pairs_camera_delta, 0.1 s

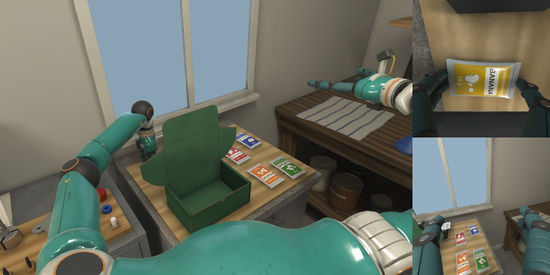R 343 -150 674, -29 -37 88, 95 -19 23, 126, tips 0 -75 146, 12 74 147, -12 74 147. L -204 111 984, 3 85 53, 54 44 -72, 117, tips 0 70 145, 12 -64 146, -12 -64 146. Base. Camera 1504, -3 -85 -53

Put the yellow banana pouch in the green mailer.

R: position x=+0 y=+0 z=+1 | L: position x=+0 y=-1 z=+0 rotation rx=+0.2 ry=-0.3 rz=-0.1 grip=-16 thumb thumb_x=+0 thumb_y=-6 thumb_z=+2 index index_x=+0 index_y=+3 index_z=+1 middle middle_x=+0 middle_y=+3 middle_z=+1 | base forward=+0 left=+0 turn_left=+0.0
